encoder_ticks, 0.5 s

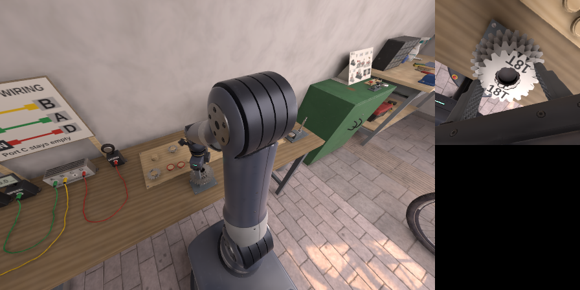R joints -2 18 109 0 53 -50, 393 9 121, 0 -1 -100, 78 -62 0, 76. Torso joints 530. Base. Camera 12 117 688, 62 -31 -72, -45 -89 0
2030,2252,3293,2044,2646,1484,76,530,0,0,2048

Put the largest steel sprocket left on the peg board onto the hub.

2018,2248,3315,2025,2603,1508,66,530,0,0,2048
